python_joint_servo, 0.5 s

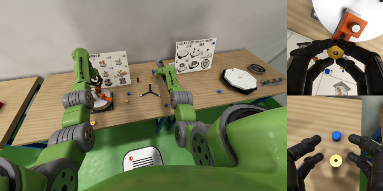R joints 14 24 48 12 42 -45 62, 798 -290 71, 76 14 -63, 17 -98 0, 45, tips 18 -31 146, 18 31 146, -18 31 146, -18 -30 146. L joints 5 48 26 29 47 -129 -24, 685 245 134, 0 -1 -100, -41 91 -1, 4, tips 19 9 146, 18 -10 147, -18 -9 146, -18 9 146. Torso joints 742. Base. Camera 106 -15 727, 54 -11 -83, -21 -98 0
right.servo_j([0.238, 0.414, 0.831, 0.208, 0.725, -0.787, 1.087])
right.gripper.move(0.045)
right.move_thumb(0.018, -0.031, 0.146)
right.move_index(0.018, 0.031, 0.146)
right.move_middle(-0.018, 0.031, 0.146)
right.move_ring(-0.018, -0.030, 0.146)
left.servo_j([0.081, 0.839, 0.455, 0.504, 0.813, -2.248, -0.424])
left.gripper.move(0.004)
left.move_thumb(0.019, 0.009, 0.146)
left.move_index(0.018, -0.010, 0.147)
left.move_middle(-0.018, -0.009, 0.146)
left.move_ring(-0.018, 0.009, 0.146)
torso.move(0.742)
base.move(0.000, 0.000, 0.000)

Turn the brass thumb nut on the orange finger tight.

right.servo_j([0.238, 0.416, 0.829, 0.208, 0.725, -0.787, 1.086])
right.move_ring(-0.018, -0.031, 0.146)
left.servo_j([0.082, 0.858, 0.393, 0.562, 0.834, -2.280, -0.807])
left.gripper.move(0.018)
left.move_thumb(0.018, 0.017, 0.147)
left.move_index(0.018, -0.018, 0.147)
left.move_middle(-0.018, -0.017, 0.147)
left.move_ring(-0.018, 0.018, 0.147)
